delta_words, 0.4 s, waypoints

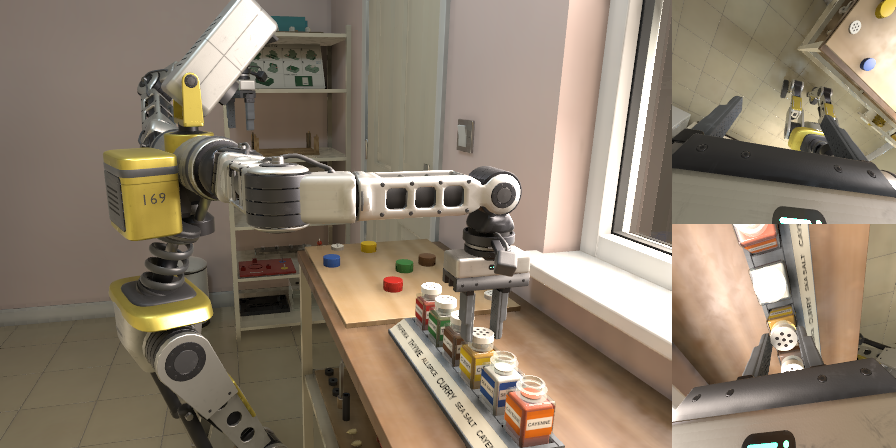R 212 341 686, 0 100 0, -98 0 -21, 35. L -267 92 1455, 0 100 0, 58 0 -82, 110. Base. Camera 452, 0 25 97, 100 0 0

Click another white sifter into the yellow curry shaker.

R down 12 tipaway 0 close 10 L right 1 tipaway 0 B500500500
